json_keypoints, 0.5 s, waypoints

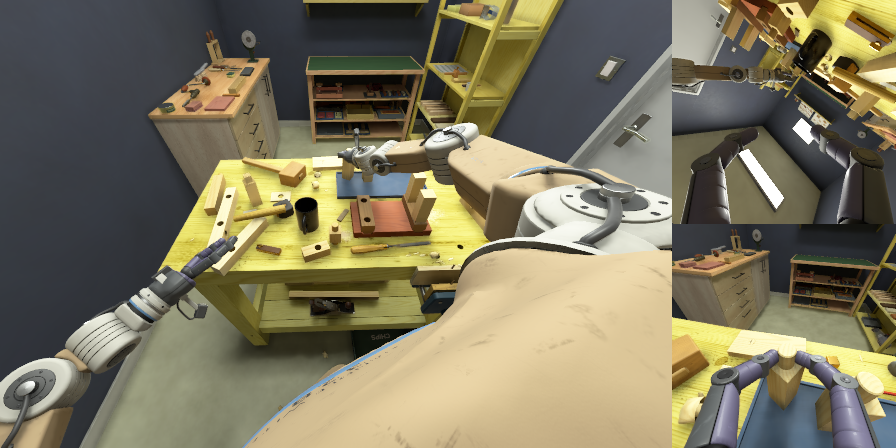R 652 -600 1030, 81 -41 -41, -45 -89 0, 14, tips 0 -13 145, 0 18 146. L 463 -58 1101, 31 -95 0, 75 24 -61, 60, tips 0 39 146, 0 -38 146. Base. Head -40 48. Camera 77 -53 1496, 51 -43 -74, -64 -77 0
{"right": {"points": [553.9, -550.4, 1078.6, 659.4, -584.8, 1029.8, 643.8, -615.5, 1029.8], "thumb": [0.0, -12.7, 145.4], "index": [0.0, 18.3, 146.0]}, "left": {"points": [425.5, 56.4, 1100.9, 492.7, -48.0, 1076.4, 432.3, -67.5, 1125.6], "thumb": [0.0, 38.9, 145.7], "index": [0.0, -38.1, 146.3]}, "base": [0.0, 0.0, 0.000], "head": [-0.697, 0.836]}

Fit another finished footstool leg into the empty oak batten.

{"right": {"points": [553.5, -550.9, 1085.4, 655.9, -591.3, 1036.6, 646.9, -609.2, 1036.6], "thumb": [0.0, 12.0, 132.0], "index": [0.0, -18.2, 125.4]}, "left": {"points": [425.8, 56.5, 1100.8, 493.2, -47.8, 1076.1, 432.4, -67.5, 1125.6], "thumb": [0.0, 39.7, 145.7], "index": [0.0, -38.3, 146.2]}, "base": [0.0, 0.1, 0.000], "head": [-0.684, 0.836]}
